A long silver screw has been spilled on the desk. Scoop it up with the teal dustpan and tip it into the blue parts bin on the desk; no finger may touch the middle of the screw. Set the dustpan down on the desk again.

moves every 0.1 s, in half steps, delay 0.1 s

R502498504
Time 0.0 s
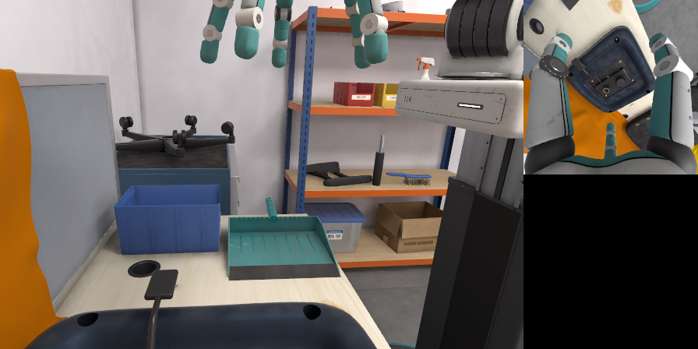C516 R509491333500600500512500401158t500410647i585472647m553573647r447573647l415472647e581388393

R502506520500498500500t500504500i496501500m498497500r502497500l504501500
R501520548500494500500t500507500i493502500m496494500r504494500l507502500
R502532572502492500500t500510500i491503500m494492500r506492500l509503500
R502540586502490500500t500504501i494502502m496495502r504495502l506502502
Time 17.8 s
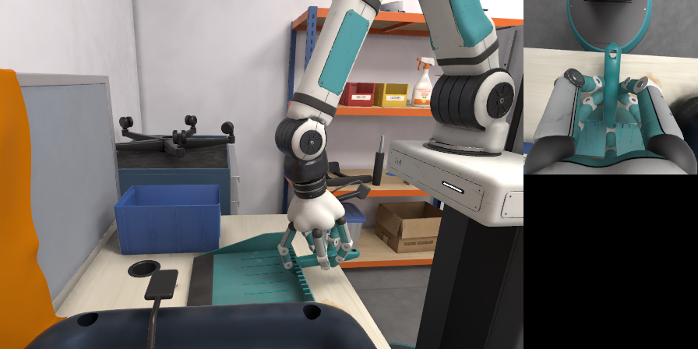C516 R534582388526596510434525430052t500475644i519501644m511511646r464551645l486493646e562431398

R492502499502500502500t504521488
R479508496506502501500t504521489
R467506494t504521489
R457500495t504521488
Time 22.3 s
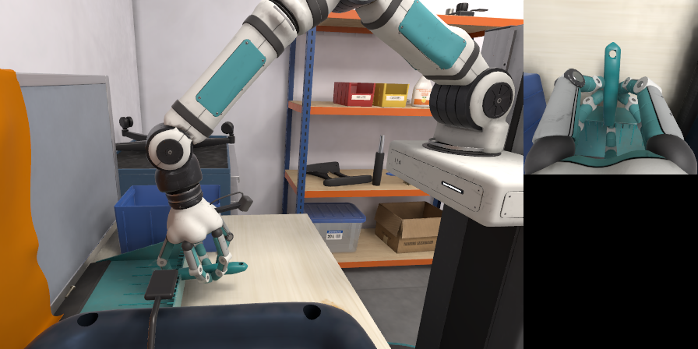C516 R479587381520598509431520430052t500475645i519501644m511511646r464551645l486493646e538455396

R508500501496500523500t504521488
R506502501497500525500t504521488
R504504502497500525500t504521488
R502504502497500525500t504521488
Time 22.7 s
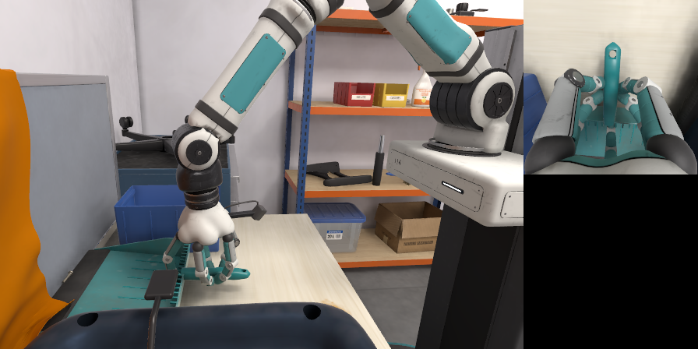C516 R480588381506600508429510430052t500475645i519501644m511511646r464551645l486493646e541450396

R500504502497500525500t504521488
R498502502497500525500t504521488
R496498502498500522500t504521488
R496492500498500520500t504521488
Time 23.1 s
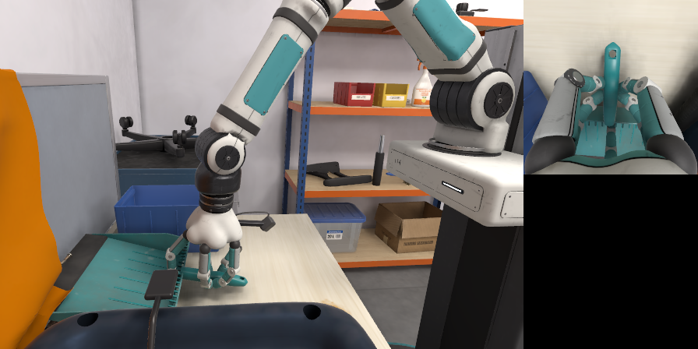C516 R479589381487599506429495430052t500475645i519501644m511511646r465551646l486493646e545445396

R496490500498500516500t504521488
R496490500497500512500t504521488
Rt504521488
R500494502498500504500t504521488
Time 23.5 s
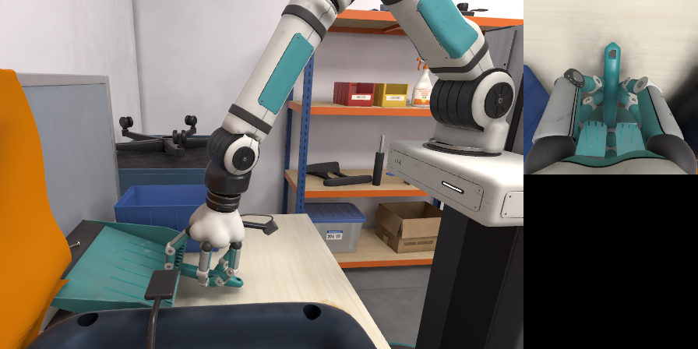C516 R478588381480598505430489430052t500475645i519501644m511511646r465551646l486493646e546444396

Rt504521488
Rt504521488
Rt504521488
Rt504521488
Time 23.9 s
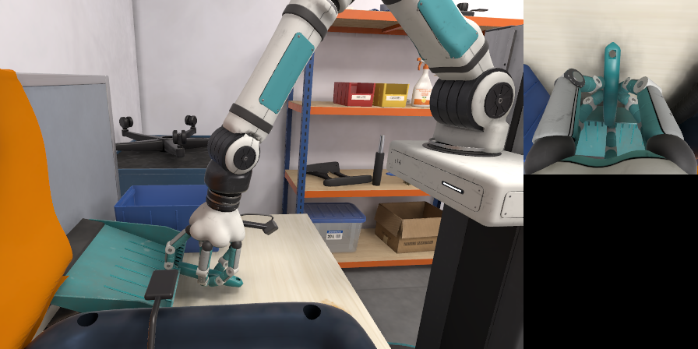C516 R477588381480598505430489430052t500475645i519501644m511511646r465551646l486493646e547443396

Rt504521488
Rt504521488
Rt504521488
R513482509500500498500t504521488
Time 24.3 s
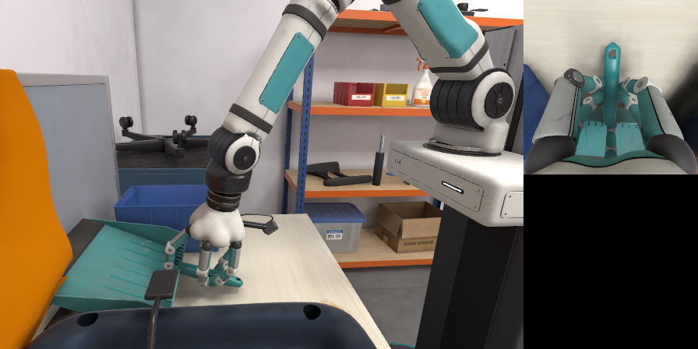C516 R477588381480598505430489430052t500475645i519501644m511511646r465551646l486493646e547443396

R532460517499502490500t504521488
R545434521500502484500t504521488
R544412519502500482500t504521488
R536400514502500480500t504521489
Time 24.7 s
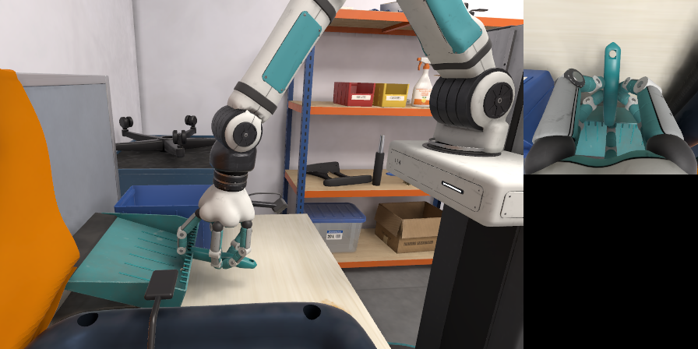C516 R486575384491599505429498430052t500475645i519501644m511511646r464551646l486493646e555435400

R523394509502502480500t504521489
R514396519504498481500t504521488
R512402535506494483500t504521488
R509422561511492489500t504521488
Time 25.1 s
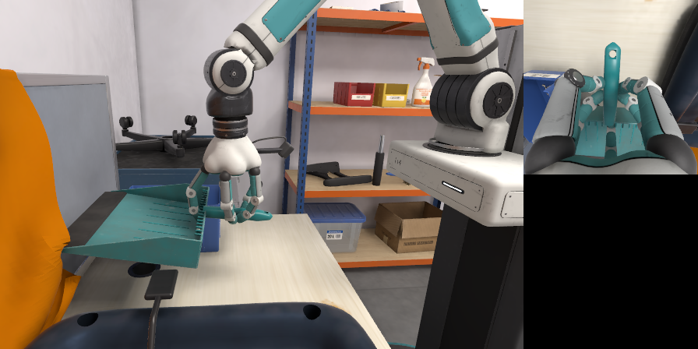C516 R490556387505600508430509430052t500475645i519501644m511511646r464551646l486493646e562429403

R502448586514486496500t504521488
R499466601514484498500t504521488
R500474607514482500500t504521488
R498476607514482502500t504521488
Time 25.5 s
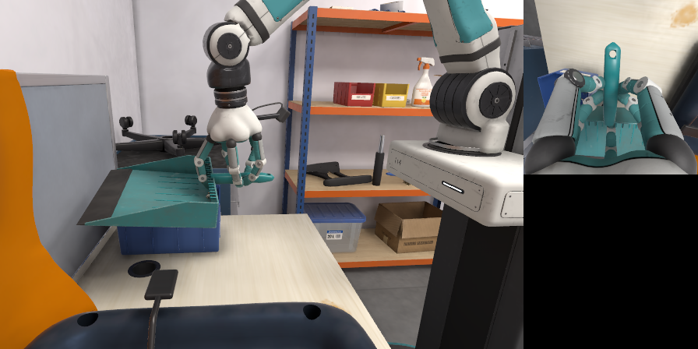C516 R491545409508598519440520423052t500475645i519501644m511511646r464551646l486493646e568425410

R500476605516482502500t504521488
R500476605516482502500t504521488
R498476607514482502500t504521488
R498478607514482502500t504521488
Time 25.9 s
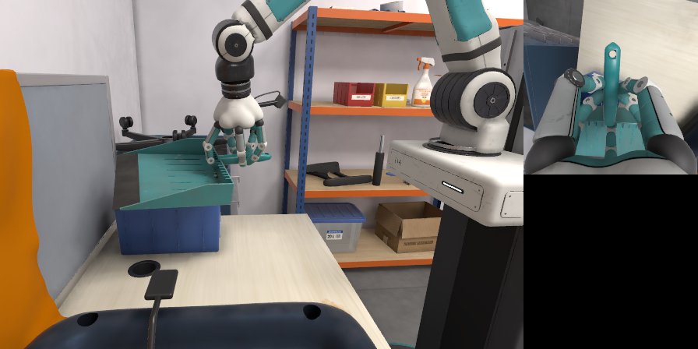C516 R491541430506595529449528419052t500475645i519501644m511511646r465551646l486493646e571424414

R500478607516482502500t504521488
R500476605516482502500t504521488
R498476605514482502500t504521488
R498476605514482502500t504521488
